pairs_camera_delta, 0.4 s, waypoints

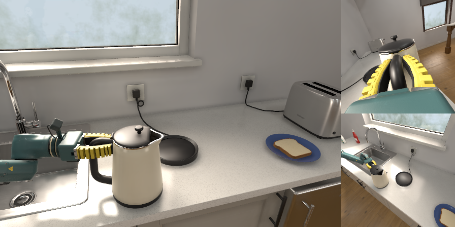R -165 89 651, 100 -1 5, 5 44 -90, 23. Base. Camera 1447, 2 -90 -44

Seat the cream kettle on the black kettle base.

position x=+0 y=+0 z=+0 rotation rx=+0.1 ry=+0.1 rz=+0.1 grip=-23 | base forward=+0 left=+0 turn_left=+0.0
